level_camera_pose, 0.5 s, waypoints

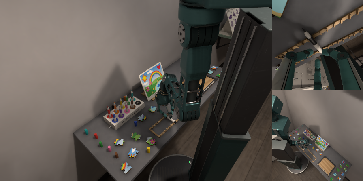R 153 817 727, 29 91 -30, 90 -37 -23, 30, tips 0 -24 153, 20 11 152, -20 12 153. Base. Camera 873, -4 64 77, 100 7 0
R538704432529591470590463477030t500500500i500500500m500500500 B500500500

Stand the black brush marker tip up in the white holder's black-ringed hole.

R538713432529591469590463476030
